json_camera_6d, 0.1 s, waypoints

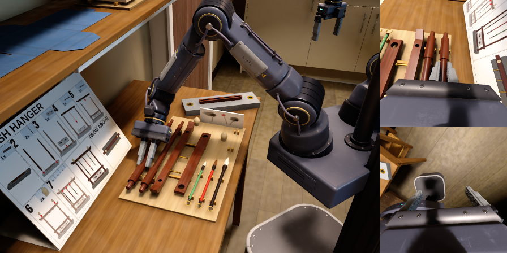R 541 -366 1337, 1 83 56, 86 -29 42, 110. L -139 109 1017, -22 95 -20, -95 -17 26, 17. Base. Camera 1498, -1 -82 -57
{"right": {"position": [0.541, -0.366, 1.337], "rotation": [-0.511, -0.482, 0.711, 0.859, -0.294, 0.419], "gripper": 0.110}, "left": {"position": [-0.139, 0.109, 1.017], "rotation": [-0.211, -0.248, -0.946, -0.952, -0.169, 0.256], "gripper": 0.017}, "base": [0.000, 0.000, 0.000]}

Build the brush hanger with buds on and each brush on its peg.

{"right": {"position": [0.542, -0.366, 1.337], "rotation": [-0.511, -0.483, 0.711, 0.859, -0.294, 0.419], "gripper": 0.110}, "left": {"position": [-0.140, 0.094, 1.008], "rotation": [-0.212, -0.254, -0.944, -0.951, -0.168, 0.259], "gripper": 0.000}, "base": [0.000, 0.000, 0.000]}
